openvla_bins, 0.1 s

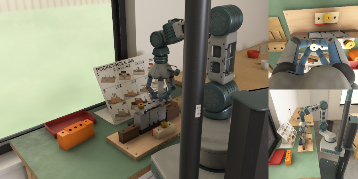R 122 28 1170, 4 93 37, -99 -1 13, 24, tips 0 -19 156, 22 0 157, 0 24 157, -20 0 158. Base. Camera 609, -4 -93 -37

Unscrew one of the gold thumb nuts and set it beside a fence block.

128 128 128 126 87 111 13 128 128 128 128 128 128 128 128 128 128 128 128 128 128 128
